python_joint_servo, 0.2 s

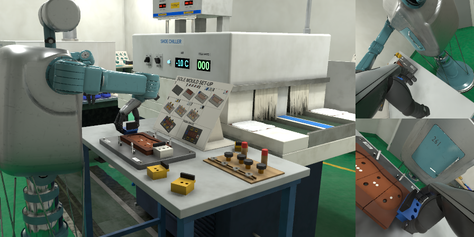R joints 88 -7 -92 60 116 -100 -112, 394 48 54, 0 -1 -100, -100 0 0, 51, tips 15 13 125, 21 79 125, 4 80 125. L joints 94 90 -82 122 127 -80 -71, 316 321 153, 0 0 -100, 18 98 0, 68, tips 15 -5 125, 21 -88 125, 4 -88 125. Torso joints 291. Base. Camera -230 -1279 442, 54 81 -23, 83 -55 1
right.servo_j([1.541, -0.115, -1.602, 1.040, 2.018, -1.740, -1.954])
right.gripper.move(0.051)
right.move_thumb(0.015, 0.013, 0.125)
right.move_index(0.021, 0.079, 0.125)
right.move_middle(0.004, 0.080, 0.125)
left.servo_j([1.637, 1.577, -1.435, 2.126, 2.211, -1.393, -1.240])
left.gripper.move(0.068)
left.move_thumb(0.015, -0.005, 0.125)
left.move_index(0.021, -0.088, 0.125)
left.move_middle(0.004, -0.088, 0.125)
torso.move(0.291)
base.move(0.000, 0.000, 0.000)

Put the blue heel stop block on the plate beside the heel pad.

right.servo_j([1.532, -0.118, -1.605, 1.031, 2.010, -1.737, -1.961])
right.gripper.move(0.037)
right.move_thumb(0.015, 0.027, 0.123)
right.move_index(0.021, 0.070, 0.124)
right.move_middle(0.004, 0.074, 0.124)
left.move_thumb(0.015, -0.004, 0.125)
left.move_index(0.021, -0.089, 0.125)
